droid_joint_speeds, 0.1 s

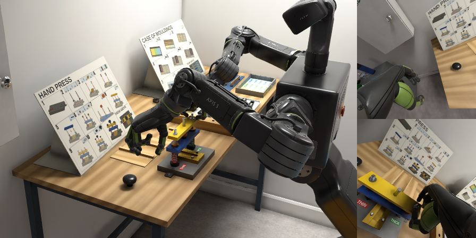R joints 99 19 -93 123 61 -94 104, 405 1 133, 1 1 -100, 100 -2 1, 15, tips 17 26 107, 17 68 108, 7 43 69, -10 40 60, -22 40 54. L joints 45 110 -24 129 86 -73 52, 348 418 235, 1 0 -100, -94 -34 -1, 36, tips 14 -21 124, 24 -72 125, 6 -72 126, -10 -40 66, -21 -39 60. Torso joints 341. Base. Camera -162 1338 828, 38 -82 -43, -90 -43 2

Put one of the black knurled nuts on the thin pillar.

[0.05, 0.01, 0.07, -0.02, 0.08, -0.02, -0.05, 0.85, 0.000, 0.000, 0.000, 0.000, 0.000, 0.000, 0.000, 0.000, 0.000, 0.000, 0.000, 0.000, -0.001, -0.006, 0.016, 0.00, 0.00, 0.00, 0.00, 0.00, 0.00, 0.00, 0.63, 0.000, 0.000, 0.000, 0.000, 0.000, 0.000, 0.000, 0.000, 0.000, 0.000, 0.000, 0.000, 0.000, 0.000, 0.000, 0.000, 0.000, 0.000, 0.00]
